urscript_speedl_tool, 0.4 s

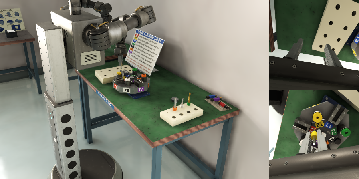R -98 686 1786, 0 100 -1, 33 0 94, 16. L -219 657 2115, 0 100 0, 52 0 -86, 58. Base. Camera 889, 0 45 89, 100 0 0

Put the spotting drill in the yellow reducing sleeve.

speedl(in_tool([0.042, 0.030, 0.045, 0.00, 0.00, 0.00]), a=5) # right
rq_move(254) # right
speedl(in_tool([0.000, 0.000, 0.000, 0.00, 0.00, 0.00]), a=5) # left
rq_move(120) # left
set_base([0.000, 0.000, 0.000])
